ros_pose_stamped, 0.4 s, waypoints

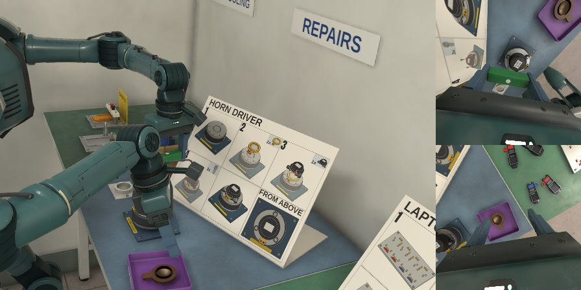R 442 -335 147, 33 -9 -94, -15 -99 4, 80. L 469 -70 177, 0 0 -100, -88 -48 0, 75. Base. Camera 293 -1089 707, 25 87 -42, 97 -24 9
right_pose: {position: {x: 0.4422, y: -0.3348, z: 0.1472}, orientation: {x: 0.982, y: -0.069, z: 0.171, w: 0.035}}
right_gripper: {position: 0.0801}
left_pose: {position: {x: 0.4691, y: -0.0697, z: 0.1771}, orientation: {x: 0.861, y: -0.509, z: 0.000, w: 0.003}}
left_gripper: {position: 0.0755}
base: {forward: 0.0000, left: 0.0000, turn_left: 0.000}

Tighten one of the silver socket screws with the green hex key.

right_pose: {position: {x: 0.4416, y: -0.3352, z: 0.1470}, orientation: {x: 0.982, y: -0.069, z: 0.172, w: 0.035}}
left_pose: {position: {x: 0.4691, y: -0.0697, z: 0.1791}, orientation: {x: 0.971, y: -0.238, z: -0.001, w: 0.004}}
left_gripper: {position: 0.0656}
base: {forward: -0.0001, left: -0.0001, turn_left: 0.000}
